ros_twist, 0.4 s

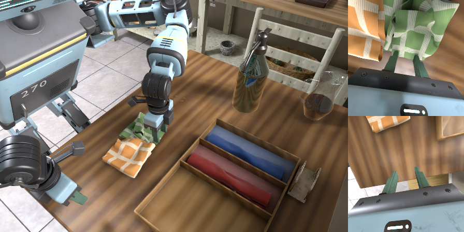R 509 -205 860, 0 26 -97, 100 2 0, 45. L 506 128 776, 0 0 -100, -18 98 0, 41. Base. Camera 897 -307 1446, -43 56 -71, 80 60 0

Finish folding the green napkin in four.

right_twist: {linear: {x: 0.000, y: 0.000, z: 0.000}, angular: {x: 0.00, y: 0.00, z: 0.00}}
right_gripper: {position: 0.045}
left_twist: {linear: {x: 0.000, y: 0.000, z: -0.013}, angular: {x: 0.00, y: 0.00, z: 0.00}}
left_gripper: {position: 0.041}
cmd_vel: {linear: {x: 0.000, y: 0.000}, angular: {z: 0.000}}
